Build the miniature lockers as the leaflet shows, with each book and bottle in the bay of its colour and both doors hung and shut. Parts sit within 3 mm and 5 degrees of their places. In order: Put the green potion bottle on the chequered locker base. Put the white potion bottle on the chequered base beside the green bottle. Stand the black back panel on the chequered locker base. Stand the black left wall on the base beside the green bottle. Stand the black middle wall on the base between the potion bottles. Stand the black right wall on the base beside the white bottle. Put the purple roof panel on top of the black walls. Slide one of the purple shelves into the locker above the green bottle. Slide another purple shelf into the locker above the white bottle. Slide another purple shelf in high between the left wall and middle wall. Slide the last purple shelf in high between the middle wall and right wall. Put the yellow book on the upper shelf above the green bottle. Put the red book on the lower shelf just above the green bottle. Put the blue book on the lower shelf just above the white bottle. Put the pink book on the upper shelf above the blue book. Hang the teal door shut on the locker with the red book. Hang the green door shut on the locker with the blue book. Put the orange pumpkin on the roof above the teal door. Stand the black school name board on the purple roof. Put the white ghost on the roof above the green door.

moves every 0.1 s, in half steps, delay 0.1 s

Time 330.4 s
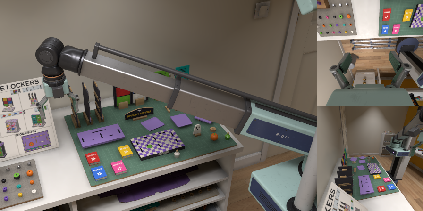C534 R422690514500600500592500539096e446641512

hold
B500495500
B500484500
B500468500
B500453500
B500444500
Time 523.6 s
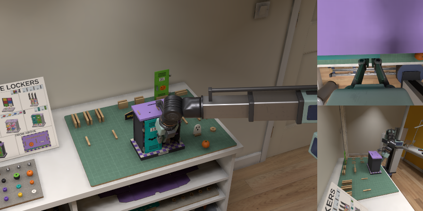C534 R507747553484591537592500540010e541693529

hold
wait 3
R509494480
R517488461
R522486454
R519488465
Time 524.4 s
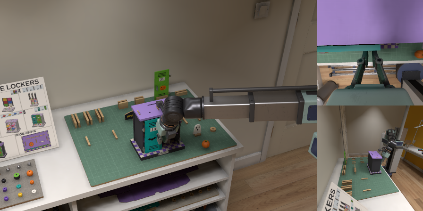C534 R508747550484591537592500540010e542692527

R516492480
R515494489
R516496494
R518498498
R534496504
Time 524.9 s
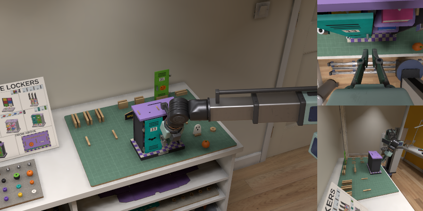C534 R512745545484591537592500540010e547690522

R554494513
R581488534
R597484557500502500514
R596482583
R584482604
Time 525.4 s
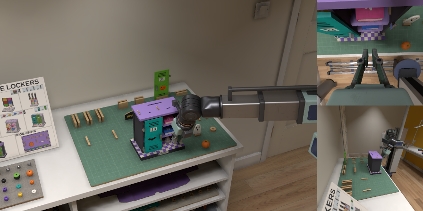C534 R525743550484591537592500539010e558688526

R561484620
R540484628
R516486635
R499488638
R482492638
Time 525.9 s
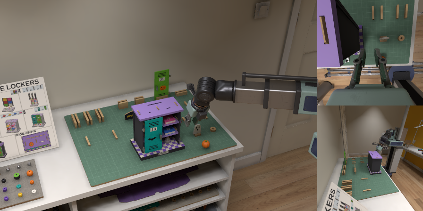C534 R538739574484592537592500539024e571685547

R469496636
R457500633
R447502629
R440506626
R435508623
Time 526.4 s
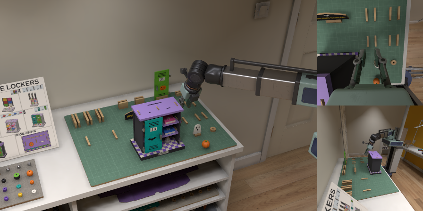C534 R531738604485592537592500539024e563685573

R430514619
R426518617
R423522615
R425526609
R436530592502502501500
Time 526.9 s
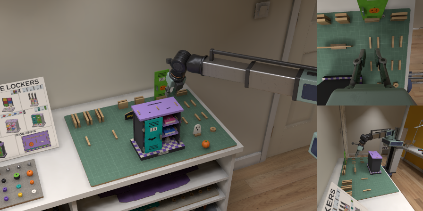C534 R516741630485592537592500539024e547688596

R451528571
R472520544
hold
hold
hold
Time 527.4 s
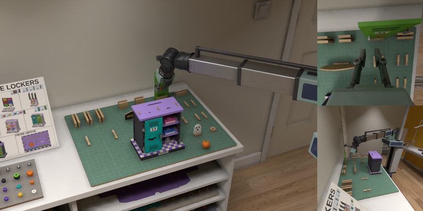C534 R507746644485591538593500538024e537692610

hold
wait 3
R493508510
R487518523
R484526533
R483528535
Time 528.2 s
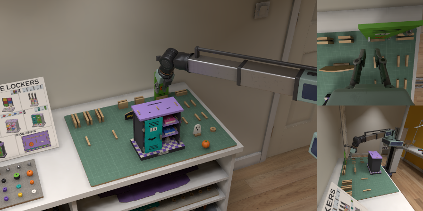C534 R506748645485591538592500538024e536693611

R487522530
R490516522
R495508514
hold
hold
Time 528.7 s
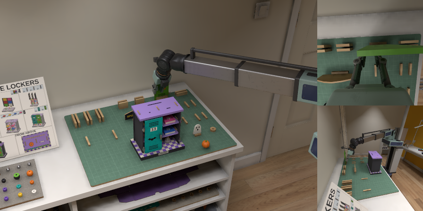C534 R503752651485591538592500538024e533697616

R500500500498500499476
hold
hold
hold
hold
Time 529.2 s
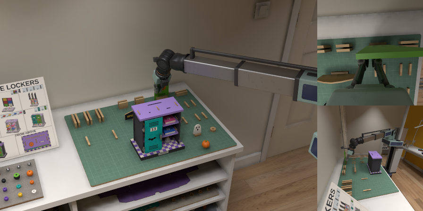C534 R503752651485592537592500538005e533697617

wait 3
R500478500
R500454500
R500436500
R501436498
R501454498
